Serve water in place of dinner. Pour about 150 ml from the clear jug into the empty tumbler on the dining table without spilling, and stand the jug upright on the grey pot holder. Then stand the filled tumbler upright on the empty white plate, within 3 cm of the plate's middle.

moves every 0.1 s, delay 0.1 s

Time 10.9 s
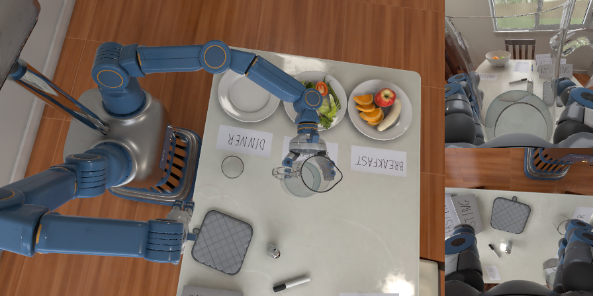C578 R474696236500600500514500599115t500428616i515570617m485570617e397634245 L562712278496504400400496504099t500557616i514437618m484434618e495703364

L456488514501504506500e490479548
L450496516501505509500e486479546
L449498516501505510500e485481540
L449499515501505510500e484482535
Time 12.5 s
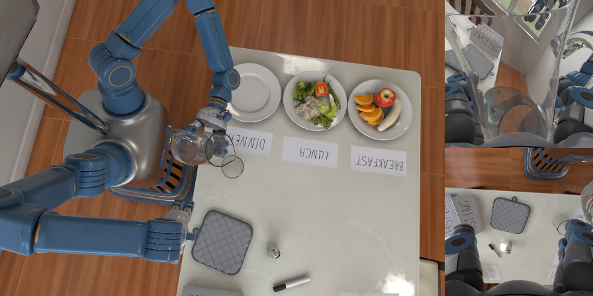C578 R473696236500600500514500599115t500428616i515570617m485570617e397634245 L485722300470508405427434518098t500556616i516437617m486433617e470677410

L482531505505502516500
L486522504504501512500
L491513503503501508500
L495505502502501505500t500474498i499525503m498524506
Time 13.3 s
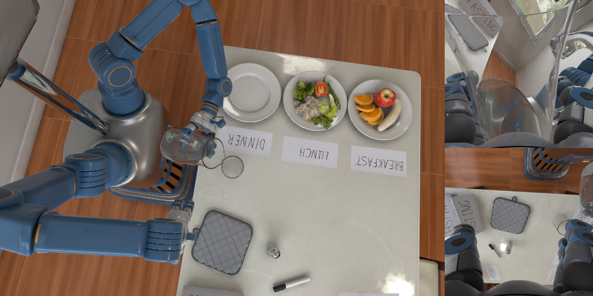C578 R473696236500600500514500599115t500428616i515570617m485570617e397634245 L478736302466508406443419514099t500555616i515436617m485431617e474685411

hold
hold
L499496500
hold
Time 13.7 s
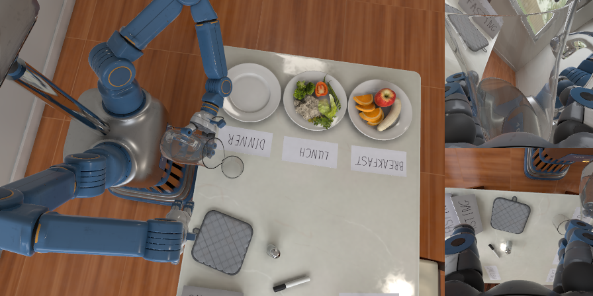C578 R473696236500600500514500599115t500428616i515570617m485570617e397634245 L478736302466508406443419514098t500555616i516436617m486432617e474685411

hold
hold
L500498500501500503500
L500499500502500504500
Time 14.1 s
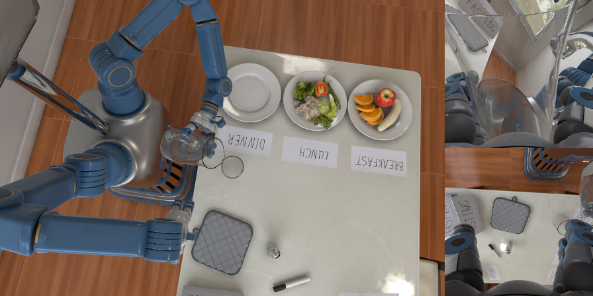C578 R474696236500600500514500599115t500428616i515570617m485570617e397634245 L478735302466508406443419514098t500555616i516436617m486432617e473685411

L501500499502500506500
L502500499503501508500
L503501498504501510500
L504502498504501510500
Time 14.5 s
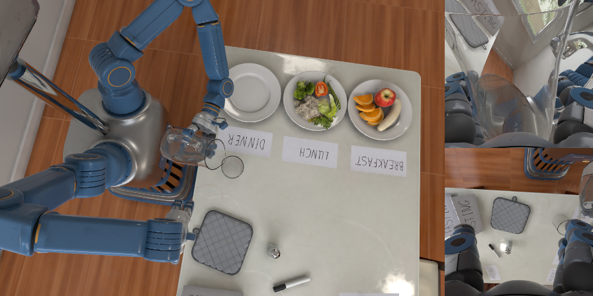C578 R474696236500600500514500599115t500428616i515570617m485570617e397634245 L479736302464508407449415512098t500555616i516436617m486432617e475685409

L504502498504501510500
L503502499504500509500
L503501499503500509500
L502499499503500508500
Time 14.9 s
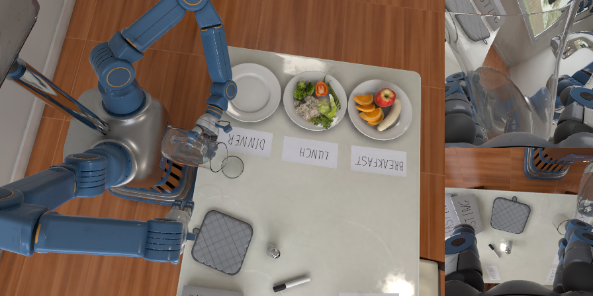C578 R474696236500600500514500599115t500428616i515570617m485570617e397634245 L481738301463508408460409508098t500555616i516436617m486432617e477685406

L501497499503500507500
L501494499502500506500
L500494500502500506500
L500495500502500505500
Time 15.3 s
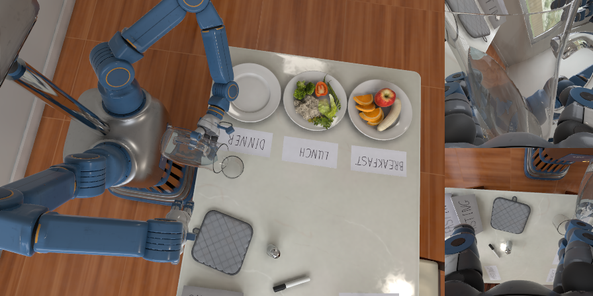C578 R473696236500600500514500599115t500428616i515570617m485570617e397634245 L482738300462508408467406505098t500555616i516436617m486432617e478684404

L500495500502500505500
L501495500501500505500
L500495500501500504500
L500496500501500504500
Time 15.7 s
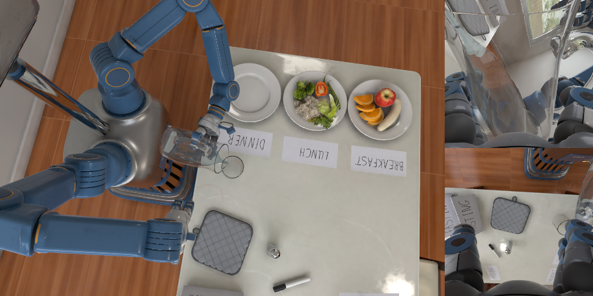C578 R473696236500600500514500599115t500428616i515570617m485570617e397634245 L482737300462508408472404504098t500555616i516436617m486432617e478683404

L500496500501500504500
L500496500
L499496500501500503500
L499496500501500503500
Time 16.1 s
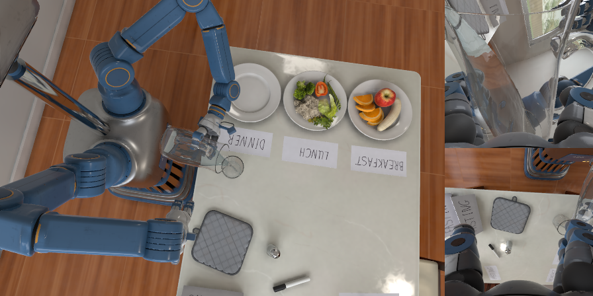C578 R474696236500600500514500599115t500428616i515570617m485570617e397634245 L483736300462507408474404503098t500555616i516436617m486432617e477682403

L499496500501500503500
hold
hold
hold
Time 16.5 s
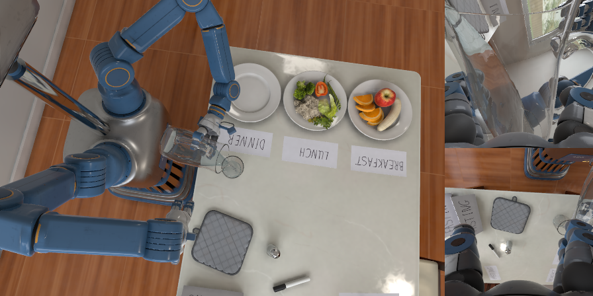C578 R474696236500600500514500599115t500428616i515570617m485570617e397634245 L483736300462507408475403502098t500555616i516436617m486432617e477682403

L500497500
L500497500501500503500
hold
hold
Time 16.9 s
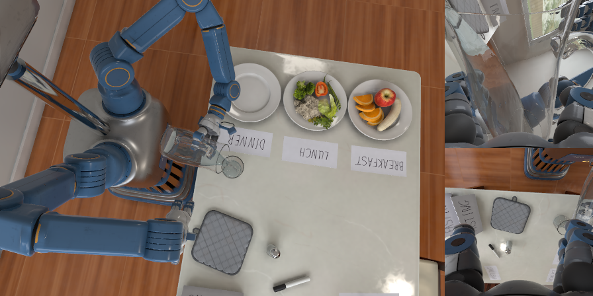C578 R474696236500600500514500599115t500428616i515570617m485570617e397634245 L483736300461508408476403502098t500555616i516436617m487432617e477681403

L499497500
hold
L500497500501500503500
L500497500
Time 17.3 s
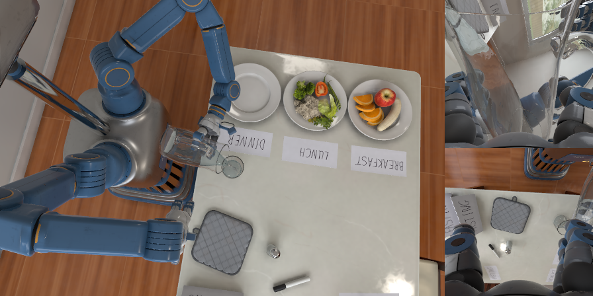C578 R473696236500600500514500599115t500428616i515570617m485570617e397634245 L483736300461508408476403502098t500555616i516436617m487432617e477681403

hold
L499497500
hold
hold
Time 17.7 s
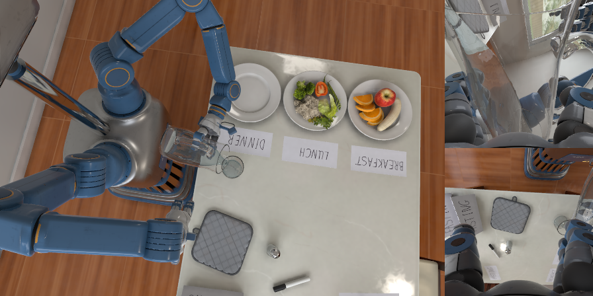C578 R473696236500600500514500599115t500428616i515570617m485570617e397634245 L483736300461508408477403502098t500555616i516436617m487432617e477681403

hold
hold
hold
L500496500501500503500
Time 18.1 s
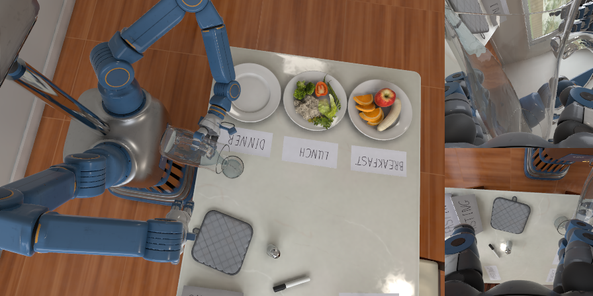C578 R473696236500600500514500599115t500428616i515570617m485570617e397634245 L483736300461508408477403502098t500555616i516436617m487432617e477681403

hold
hold
hold
hold
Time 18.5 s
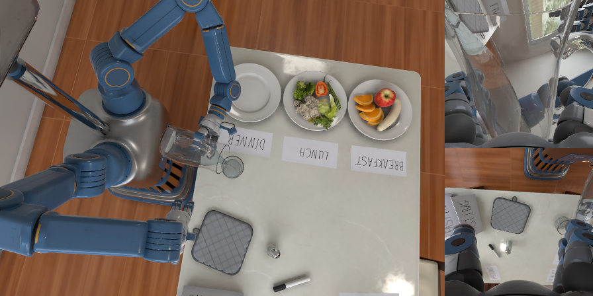C578 R473696236500600500514500599115t500428616i515570617m485570617e397634245 L483735300461508408478402501098t500555616i516436617m487432617e477681402

hold
hold
hold
L498500501499500499500
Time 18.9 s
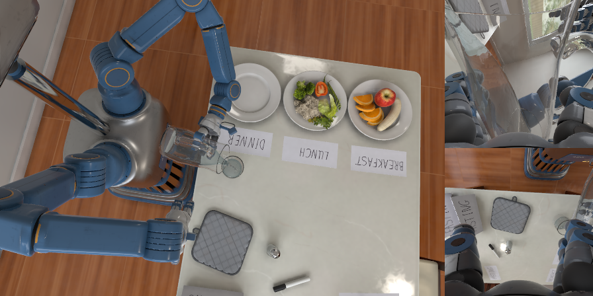C578 R473696236500600500514500599115t500428616i515570617m485570617e397634245 L483735300461508408478402501098t500555616i516436617m487432617e477681402

L497503501498500496500
L496505502496500491500
L495505502495500488500i498526503m498526506e498513512
L493500503494499486500e495510513
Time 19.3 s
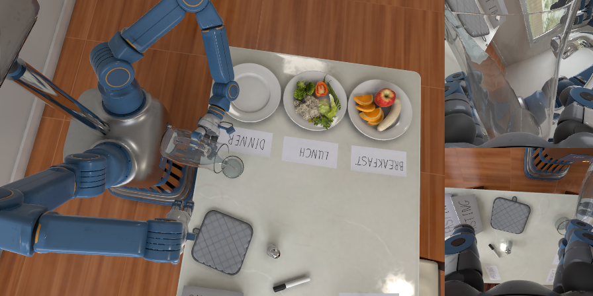C578 R473696236500600500514500599115t500428616i515570617m485570617e397634245 L482738300462508408466406506098t500555616i516436617m487432617e477683404

L492493502493500485500e494502510
L494489496494500486500e496501506
L498490488494501486500e502504499
L504492475493502486500e512510488
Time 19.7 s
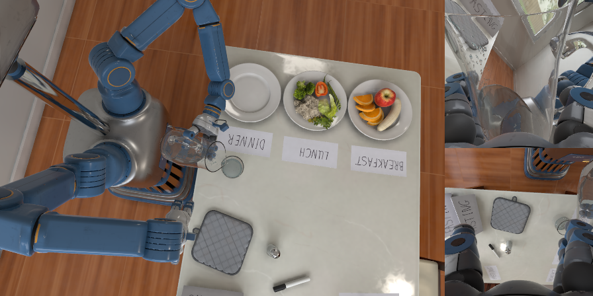C578 R473696236500600500514500599115t500428616i515570617m485570617e397634245 L479736299464508407444418514099t500555616i515436617m485431617e475686409

L510493462493504486500
L512494454493505486500i501526502m501526505
L513494452493504486500
L514494451493504487500
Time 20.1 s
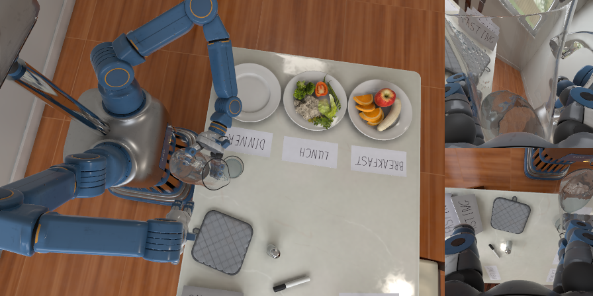C578 R474696236500600500514500599115t500428616i515570617m485570617e397634245 L484734282460507409428436527098t500555616i515436617m485432617e484692399

L514493451493504487500
L514494451492504486500
L514493451492504486500
L515493451492504486500
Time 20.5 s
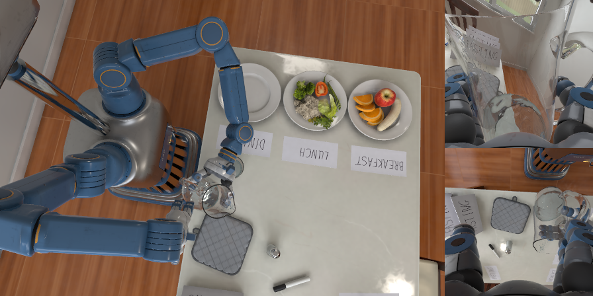C578 R473696236500600500514500599115t500428616i515570617m485570617e397634245 L491733261455506411418458538098t500555616i515436617m485432617e492699380

L515493450491504486500
L515493450490504487500m503525505
L514493451491504487500
L513498454491503488500
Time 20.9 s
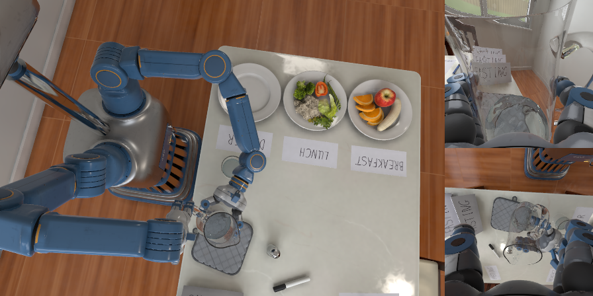C578 R474696236500600500514500599115t500428616i515570617m485570617e397634245 L498731239449504414415482549098t500555616i514436617m484433617e495705357

L511505461492502489500
L507515477495501494500
L503520493498500498500
L501516501
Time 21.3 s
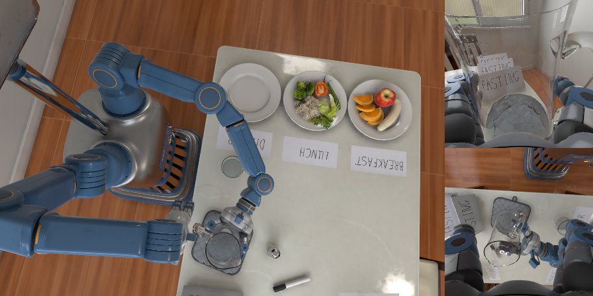C578 R474696236500600500514500599115t500428616i515570617m485570617e397634245 L502737225446504416416498554098t500555616i514436617m484433617e492713335

L501508501i503525502m504524505
hold
hold
hold
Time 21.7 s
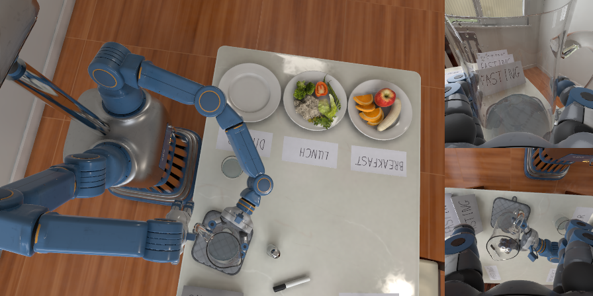C578 R473696236500600500514500599115t500428616i515570617m485570617e397634245 L502740225447504415415498553098t500556616i514437617m484433617e491717334

hold
L499499500
L499500500
L499502501
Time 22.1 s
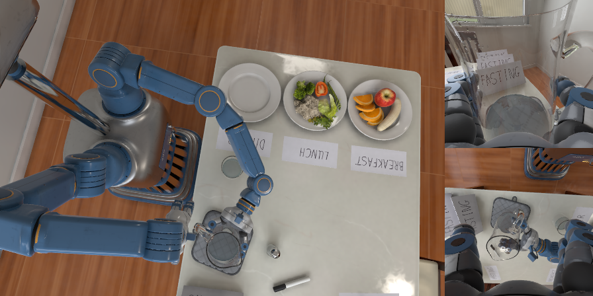C578 R473696236500600500514500599115t500428616i515570617m485570617e397634245 L502740225447504415415498553098t500556616i515437617m485433617e491717334

L500504501
L500498500500500501500
L499497500500500500500
hold
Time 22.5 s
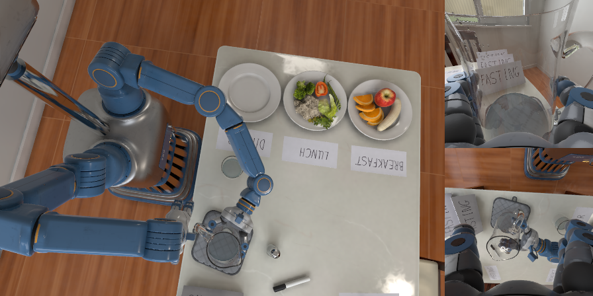C578 R473696236500600500514500599115t500428616i515570617m485570617e397634245 L502741225447504415415497553098t500556616i516437617m486433617e491717334

hold
hold
hold
hold
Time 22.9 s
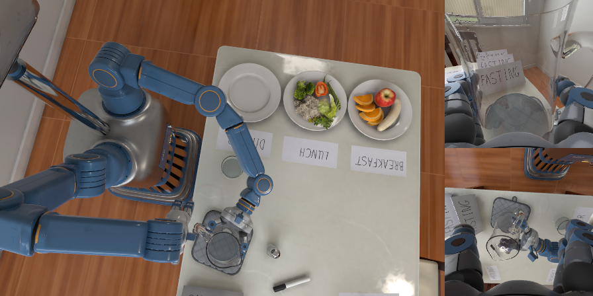C578 R474696236500600500514500599115t500428616i515570617m485570617e397634245 L502741225447504415415497553098t500556616i515437617m486433617e491717334

hold
hold
hold
hold
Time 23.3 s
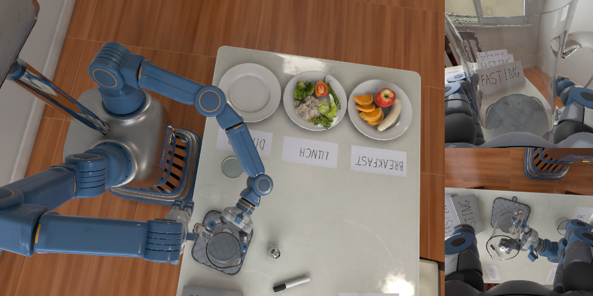C578 R474696236500600500514500599115t500428616i515570617m485570617e397634245 L502741225447504415415497553098t500556616i515437617m485433617e491717334

hold
hold
Li503525502m503524505
hold
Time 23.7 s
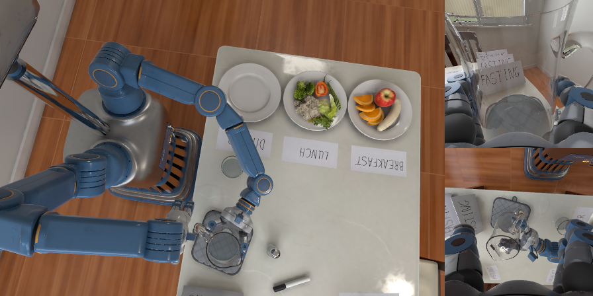C578 R474696236500600500514500599115t500428616i515570617m485570617e397634245 L502740225447504415415497553098t500556616i515437617m485433617e491717334

hold
hold
L500500501499500498500t500486500i502512502m502512503
Lt500501500i500501500m500501500
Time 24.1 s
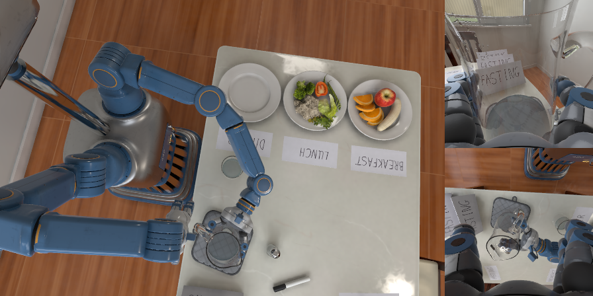C578 R474696236500600500514500599115t500428616i515570617m485570617e397634245 L502741225447504415415498553098t500556616i515437617m485433617e491717334

Li500499500m500499500
Lt500501500i500498500m500498500
L499500500t500501501i501498501m501498501
L499500500500500499500t500502500i501498500
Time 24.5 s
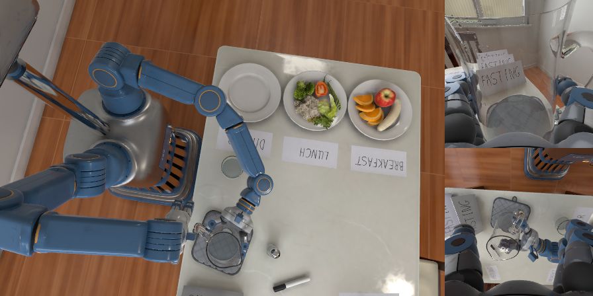C578 R473696236500600500514500599115t500428616i515570617m485570617e397634245 L502740225447504415415499553104t500559616i515434617m485430616e491717334

Lt500511500i500496500m500500501
Lt500513499
Lt500509500i500497500m499502501
Lt500505499
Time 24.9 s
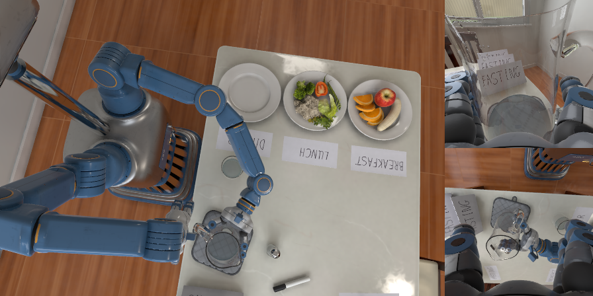C578 R473696236500600500514500599115t500428616i515570617m485570617e397634245 L502740225447504415415500553115t500569616i515430617m485428617e491717335

Lt500501500
Lm499503502
hold
hold
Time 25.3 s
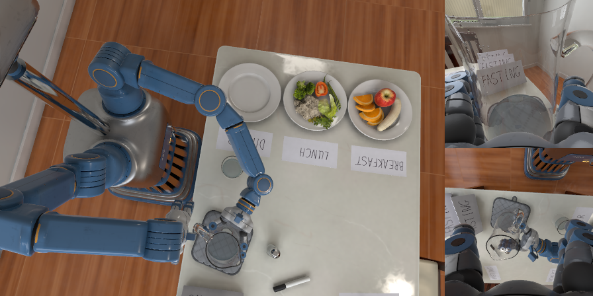C578 R473696236500600500514500599115t500428616i515570617m485570617e397634245 L502740225447504415415500553115t500572616i515429617m485428617e491717334

L502500506
L506500512m499504501
L512500519499500500500m499504501
L516500525
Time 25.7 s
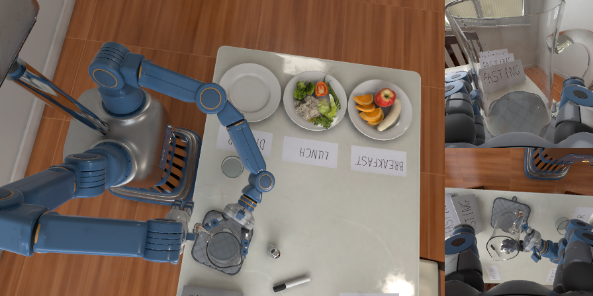C578 R473696236500600500514500599115t500428616i515570617m485570617e397634245 L504741229447504415415500553115t500571616i515429617m484431618e492717336

L520501531500500499500m500498499
L521500535500500498500
L521496538501502498500
L519491540504503497500t500499500i500501500
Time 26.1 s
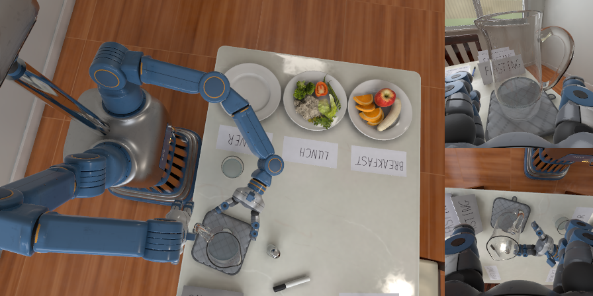C578 R473696237500600500514500599115t500428616i515570617m485570617e397634245 L513741243447505415415502553115t500571616i515429617m484430618e494716345

L515485541507505495500t500497501i500503501m501502500
L511480543509508493500t500499500i500502500m501502500
L510480544511509491500t500498501i500502501
L509483544511509490500t500495502i500504501m500503501
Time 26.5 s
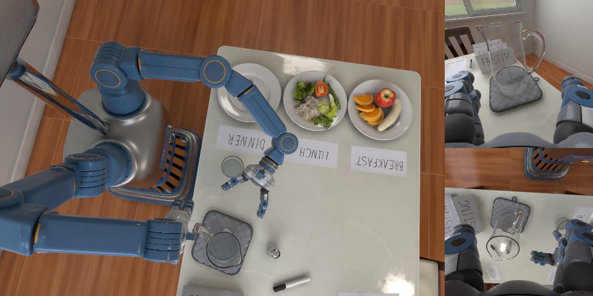C578 R473696237500600500514500599115t500428616i515570617m485570617e397634245 L519734262441519421420502560115t500570616i515432618m485432618e495707354

L508492545511509490500t500499500i500501500m500501500
L508501546512509490500t500496501i500504501m500504501
L509511545511509490500t500500499i500499499m500499499
L508519543510509490500t500496501i500503501m500503501
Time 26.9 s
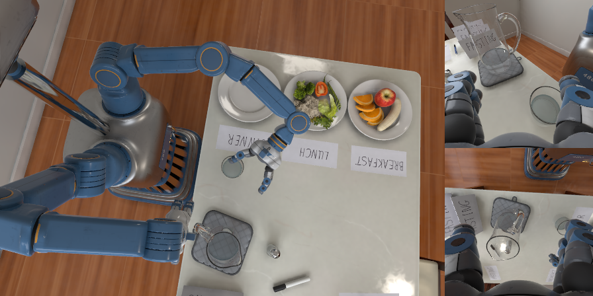C578 R473696237500600500514500599115t500428616i515570617m485570617e397634245 L523732282436541434429502570109t500566617i515434618m485435618e494696360

L507522539508507491500t500501498i500500499m500500499
L507520533507506492500t500499500i500501500m500501500
L505514523505505494500t500495501i500505501m500505501
L503509514503503496500t500501500i500499500m500499500
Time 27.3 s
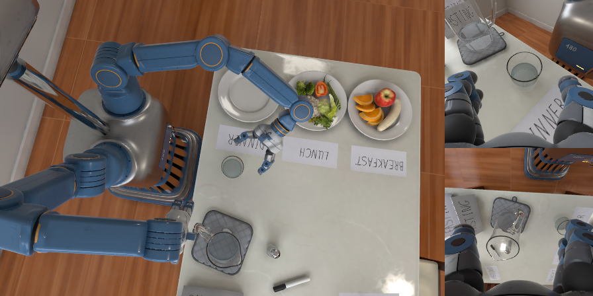C578 R473696237500600500514500599115t500428616i515570617m485570617e397634245 L526741298437556446437502577107t500565617i515436618m485436618e494695364

L501505506t500496501i500503501m500503501
Lt500503499i500498499m500498499
L499500500t500499500i500501500m500501500
Lt500495501i500504501m500504501
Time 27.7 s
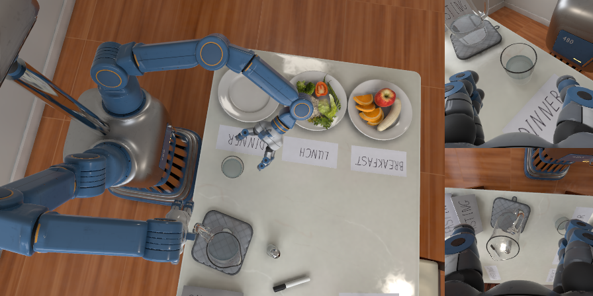C578 R473696237500600500514500599115t500428616i515570617m485570617e397634245 L526743300437558448438502578104t500564617i515437619m485437619e494695364

Lt500491502i500506502m500507502
L499500499t500503499i500499499m500499499
L496504497t500504499m500497499
L492510494t500500499i500500499m500500499
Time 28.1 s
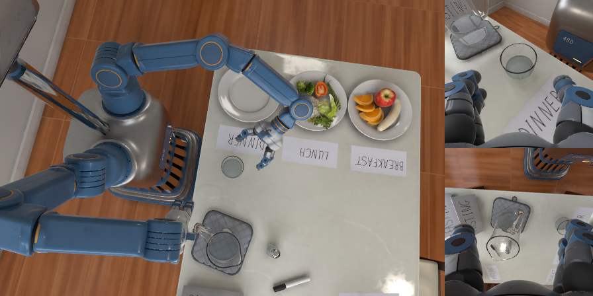C578 R473696236500600500514500599115t500428616i515570617m485570617e397634245 L526743300437558448438502578098t500560618i515439619m485440619e494695364

L487517490t500501498i500500498m500500498
L483521487t500497500i500502500m500502500
L481521486t500502499i500499499m500499499
L482519487t500499500i500501500m500501500
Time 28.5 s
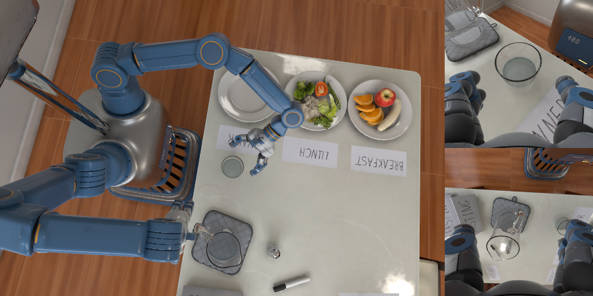C578 R473696236500600500514500599115t500428616i515570617m485570617e397634245 L520751295437558449438502579099t500561617i515440618m485440618e494695365

L484516488t500491501i500508501m500508501
L485514489t500497499i500504499m500503499
L487511491t500500499i500500499m500499500
L491508493t500496500i500504500m500504500
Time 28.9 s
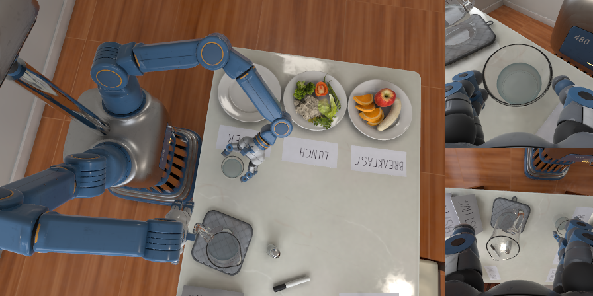C578 R473696236500600500514500599115t500428616i515570617m485570617e397634245 L513758290437558449438502579090t500557617i515444618m485444618e494696365

L495504496t500501500i500499500m500500499
Lt500497500i500504500m500503500
Lt500502499i500499500m500499500
Lt500500499i500502500m500502500
